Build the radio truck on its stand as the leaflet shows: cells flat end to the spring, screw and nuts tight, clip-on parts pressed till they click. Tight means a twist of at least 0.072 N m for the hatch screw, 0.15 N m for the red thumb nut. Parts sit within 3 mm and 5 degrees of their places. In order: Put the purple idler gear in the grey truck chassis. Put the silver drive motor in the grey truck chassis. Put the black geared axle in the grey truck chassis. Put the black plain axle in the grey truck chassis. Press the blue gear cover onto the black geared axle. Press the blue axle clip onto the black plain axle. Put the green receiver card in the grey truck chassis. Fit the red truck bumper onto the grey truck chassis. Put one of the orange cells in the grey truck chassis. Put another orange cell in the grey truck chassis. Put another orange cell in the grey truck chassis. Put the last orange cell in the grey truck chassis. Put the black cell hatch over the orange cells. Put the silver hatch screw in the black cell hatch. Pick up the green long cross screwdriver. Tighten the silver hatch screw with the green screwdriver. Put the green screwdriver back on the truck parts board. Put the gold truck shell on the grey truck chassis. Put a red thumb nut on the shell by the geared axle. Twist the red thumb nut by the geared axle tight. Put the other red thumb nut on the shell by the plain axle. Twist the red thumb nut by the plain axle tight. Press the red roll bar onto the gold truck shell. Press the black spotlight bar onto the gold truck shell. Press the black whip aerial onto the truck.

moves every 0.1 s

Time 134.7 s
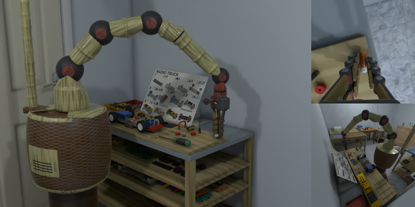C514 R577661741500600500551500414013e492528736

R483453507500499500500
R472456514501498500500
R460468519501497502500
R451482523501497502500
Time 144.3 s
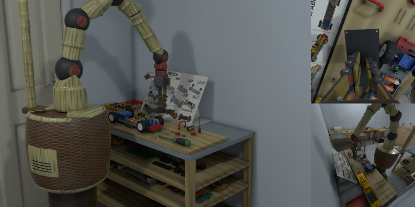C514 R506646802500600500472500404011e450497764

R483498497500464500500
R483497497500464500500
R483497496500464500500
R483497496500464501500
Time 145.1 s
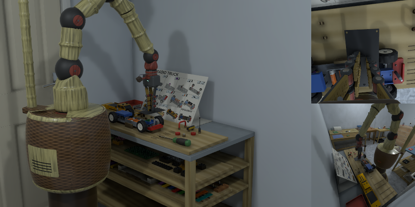C514 R494646800501600500569500427011e442493761

R483497497500465501500
R483498496500465501500
R484498496500464500500
R484498497500464500500
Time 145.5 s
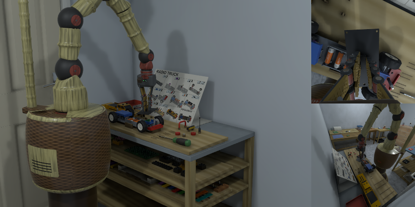C514 R487645798500600500596500470011e439491760

R484497497500464500500
R483497497500464501500
R484497496501464501500
R484498497501464500500
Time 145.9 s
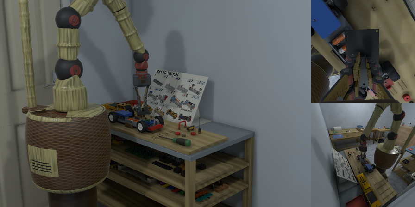C514 R480645797500600500598500522011e435489759

R484501497500465500500
R485505497500466500500
R489512497500474500500
R492517497500483500500
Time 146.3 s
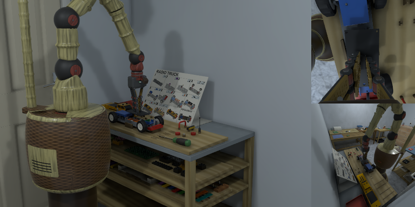C514 R475647796500600500578500563011e433489759

R496513498500492500500
hold
hold
hold
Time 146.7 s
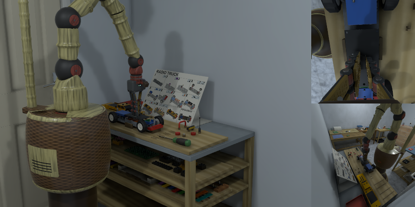C514 R474651796500600500573500568011e435491761

hold
R499506500
R499513500
R499514500
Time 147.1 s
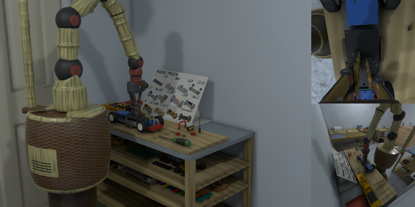C514 R474653796500600500573500568011e437493763

R500510500
hold
hold
R499500499
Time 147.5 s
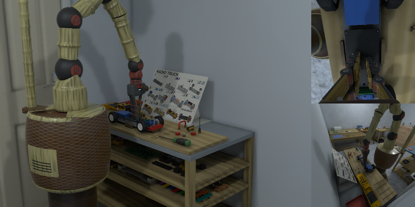C514 R474657796500600500573500568011e438494764

hold
R499500499500500500510
R499500499500500500506
hold
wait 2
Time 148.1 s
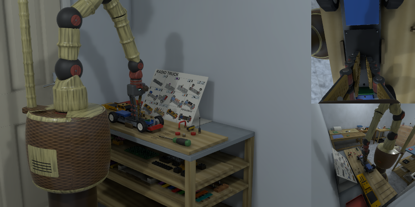C514 R474657796500600500573500568014e438494764

hold
hold
hold
R499491498
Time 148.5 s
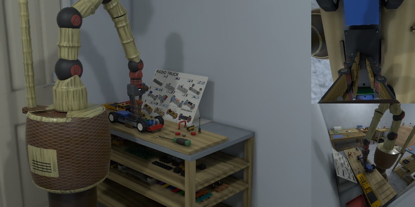C514 R474657796500600500573500568017e438494764

R500481498
R506470494500499500500
R514465488500498500496
R527472478500496500500
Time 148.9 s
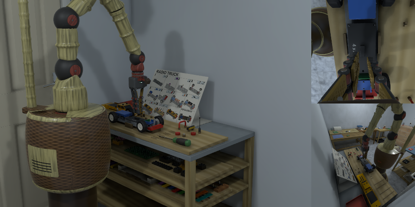C514 R477645793500600501572499570017e433489758

R538484470500495500500
R544496466500494500500
R545502465499494500500
R544504464499494500500
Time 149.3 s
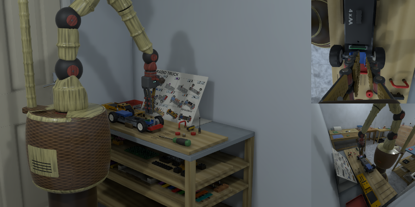C514 R495644779499600501566500575013e440489751

R544504465499494499500
R544503465499494499500
R543504465499494499500
R543504464499495498500
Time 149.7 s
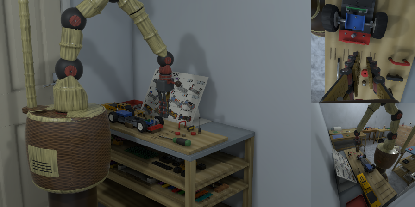C514 R511645767499600501560500580013e451493746

R543506465499495498500
R542510467499494499500
R538515470499494499500
R527520478499496499500
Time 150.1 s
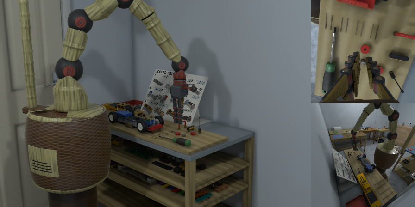C514 R530651752499600501553500585013e463500741

R514521487
R504514494
hold
hold
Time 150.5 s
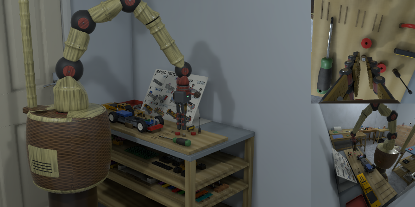C514 R533656750500600500552500585013e468504740

hold
R500507500
R500515501
R499519501
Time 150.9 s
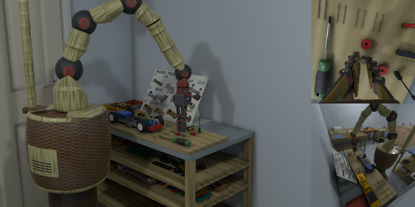C514 R533660750500600500552500585013e470506740

R500515500501500499500
R498508500
R498501499
hold
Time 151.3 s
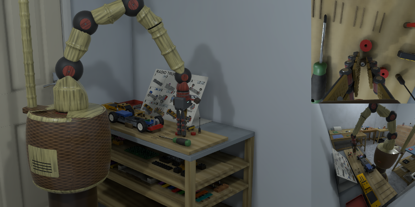C514 R533664750500600501552499585013e472509741

R498499500500500500487
hold
hold
hold
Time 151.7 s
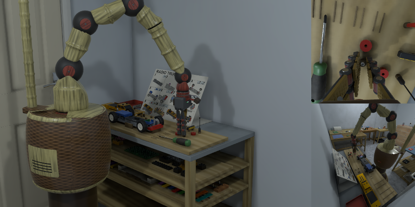C514 R533664750500600501552499585012e472509741

hold
hold
hold
hold
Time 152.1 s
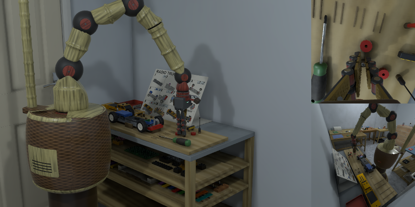C514 R533664750500600501552499585008e472509741

hold
hold
R499490499
R498481500
R492469505500503500500
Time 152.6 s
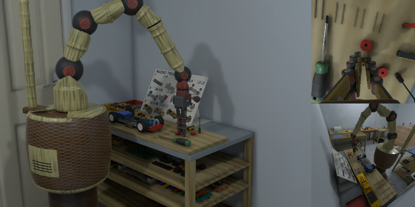C514 R533661750500600501552499585007e470507740

R483465512500507500500
R471469520500513500500
R462478527500517500500
R458487531500519501500
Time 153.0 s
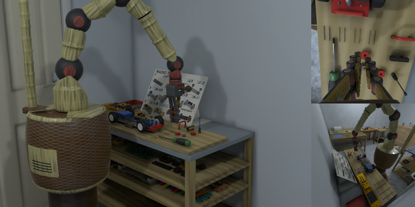C514 R522649758501600501566499575007e458497743

R457491532500520501500
R456493531500520501500
R455493531501520501500
R455493531501520501500
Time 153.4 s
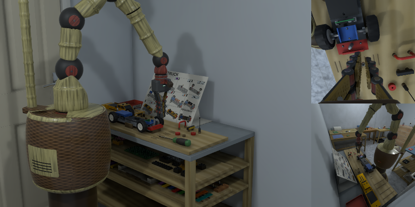C514 R507646770501600499582499557007e447492748

R456495531501520501500
R458501531501519501500
R461508528501518501500e492500518
R472516520501513501500
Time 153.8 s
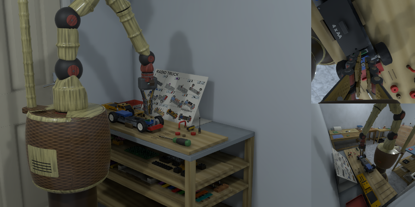C514 R488647784501600500596499530007e439490754

R485519511501507501500
R494514503501503501500
R498504500
hold
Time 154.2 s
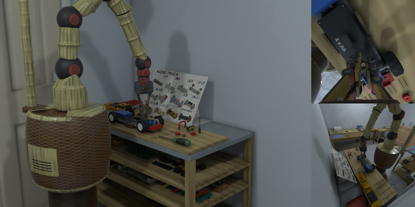C514 R484652787500600500597500523007e441492757

hold
R499504499
R499509500
R499510499
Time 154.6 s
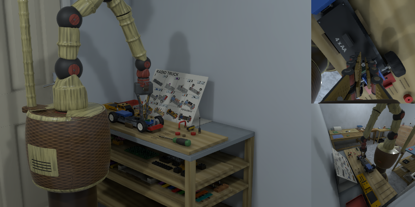C514 R484654787500600500597500523007e442493758

R500506500
R499502499
hold
hold
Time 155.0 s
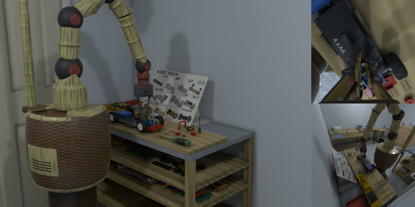C514 R484656787500600500597500523007e443494759

R498500499500500500510
R498500499500500500505
hold
hold
R499499500
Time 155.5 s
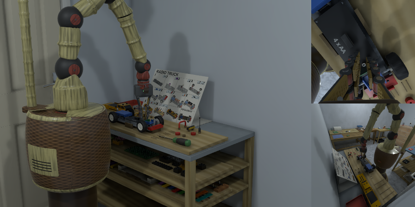C514 R484656787500600500597500523013e443494759

hold
hold
hold
R499490499
R501481498
